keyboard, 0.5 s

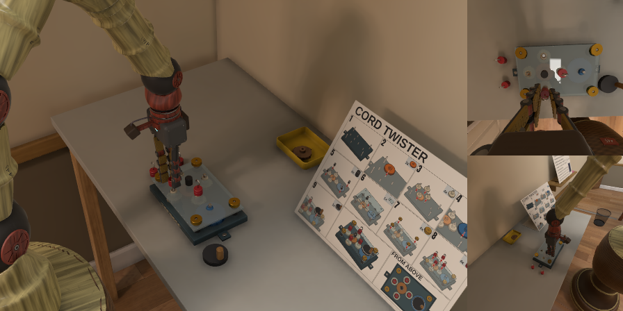R -150 946 1071, 1 100 1, 54 0 -84, 19. Base. Camera 1034, -1 64 77, 100 1 0

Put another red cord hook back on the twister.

> f4 s1 x19
